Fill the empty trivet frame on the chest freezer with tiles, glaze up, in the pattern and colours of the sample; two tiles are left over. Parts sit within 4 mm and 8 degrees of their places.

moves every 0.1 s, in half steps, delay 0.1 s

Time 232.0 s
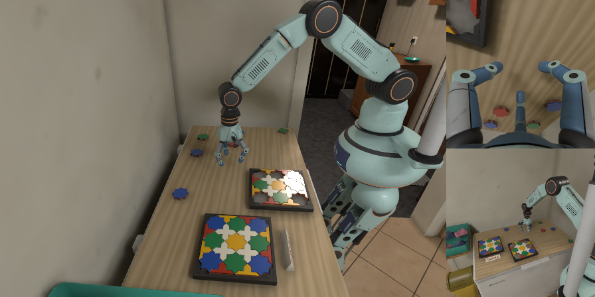C532 R502632447501600500404501528069t500458646i537521646m463521647e571515455

R413500567501512503500
R414502568502512501500
R414504568502510501500
R416506562501510503500
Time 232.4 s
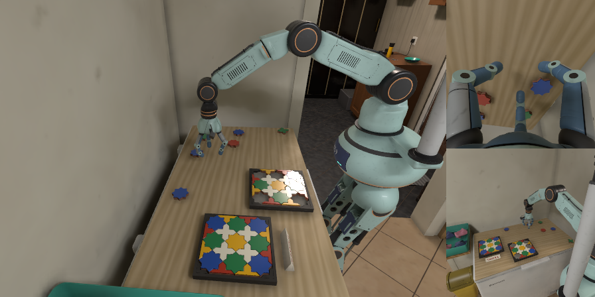C532 R484633462501600500407501536069t500458646i537521646m463521647e562530462

R432510551501508503500
R455516534501506503500
R478516515
R494512503
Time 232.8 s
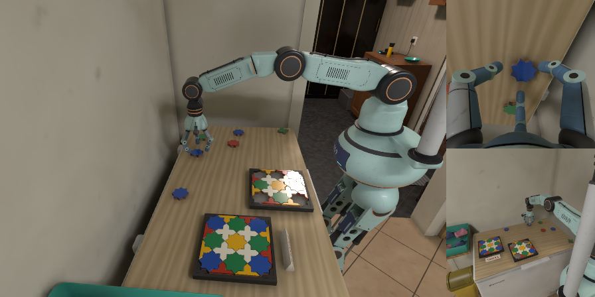C532 R471635472500600500409500541069t500458646i537521646m463521647e556551468

hold
hold
hold
hold
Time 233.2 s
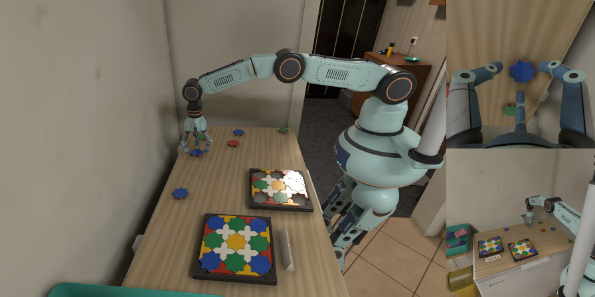C532 R471636472500600500409499541069t500458646i537521646m463521647e555552468

hold
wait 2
R499510502498500499500t500505500i496498500m504498500
R499520502
R500522500t500505500i496498500m504498500
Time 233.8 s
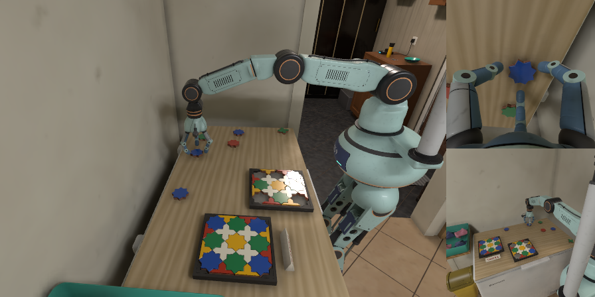C532 R471638472500600500409500541065t500460646i535520646m464520647e555553468

R500516500t500505500i496498500m504498500
R500510500t500505500i496498500m504498500
Rt500505500i496498500m504498500
Rt500505500i496498500m504497500
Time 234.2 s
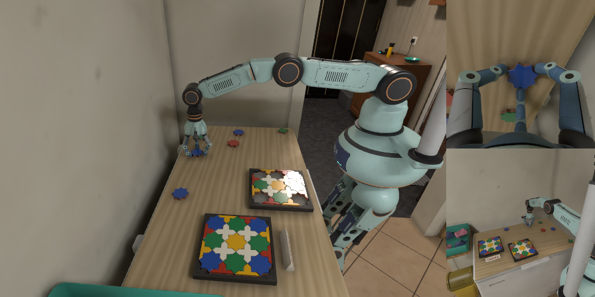C532 R471641472500600500409500541054t500466646i530517646m469518647e555556469

Rt500505500i496498500m504497500
Rt500505500i496498500m504498500
Rt500501500i499499500m501500500
Rt500504498i495496498m505497498
Ri494496498m506496498
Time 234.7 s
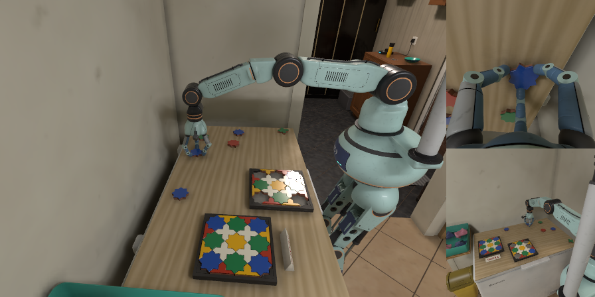C532 R471641472500600500409500541047t500470647i528517647m472516647e555556469

hold
hold
R500482500
R504466498
R523456481500496500500
